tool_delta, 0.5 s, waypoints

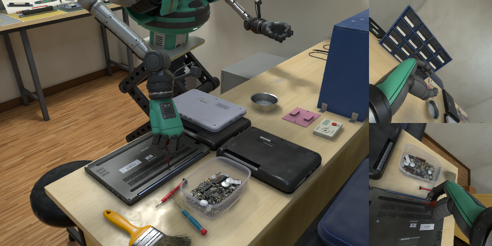R -56 491 699, -22 96 19, 41 27 -87, 10, tips 16 32 124, 24 58 125, 6 56 125, -10 44 56, -22 42 50. L 365 377 1313, -19 2 -98, -98 3 20, 42, tips 15 -18 124, 23 -75 126, 6 -75 125, -10 -40 66, -21 -39 60. Base. Camera 584, -1 51 86, 100 2 0

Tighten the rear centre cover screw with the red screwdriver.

R502503507500500501491t500516495i498490496m500495498r500500500l500500500 L500500500500500500501t500500500i500500500m500500500r500500499l500500500 B500500500
